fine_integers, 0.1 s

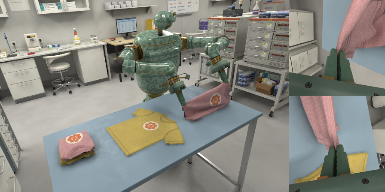R 608 -202 97, 57 1 -82, 82 -12 57, 3. L 645 92 164, 57 1 -82, -82 11 -56, 3. Base. Camera 1318 -837 606, -79 44 -43, 51 86 -7
60785,-20205,9727,19938,17796,6344,321,64504,9188,16362,-17563,19645,-5394,337,0,0,0

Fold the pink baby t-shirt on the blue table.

60648,-20109,9656,19929,17785,6354,60,64312,9365,16191,-17549,19638,-5407,0,0,0,-2
